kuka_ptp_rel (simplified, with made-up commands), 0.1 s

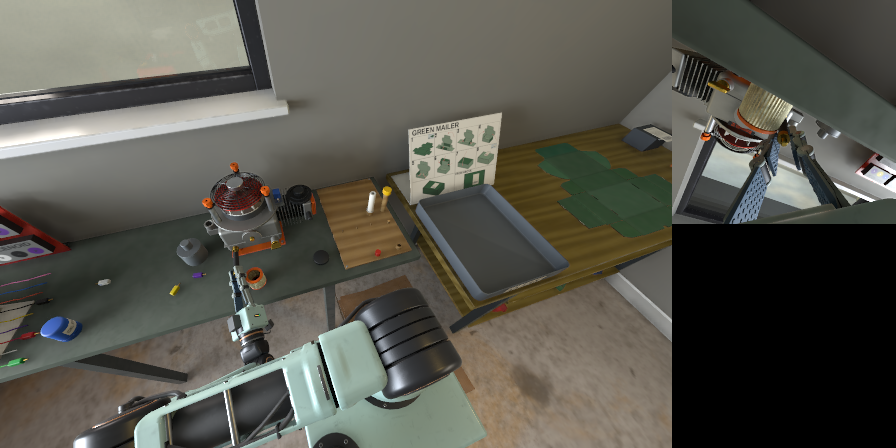R joints -91 92 -16 109 -96 83 156, 403 293 849, 99 8 12, 3 70 -71, 18. Torso joints 409. Base. Camera -9 111 1537, 57 -20 -79, -33 -94 0

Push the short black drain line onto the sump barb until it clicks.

PTP_REL {A1 0.19, A2 0.08, A3 -0.21, A4 -0.08, A5 -0.23, A6 -0.13, A7 0.06}
GRIP(0.0)
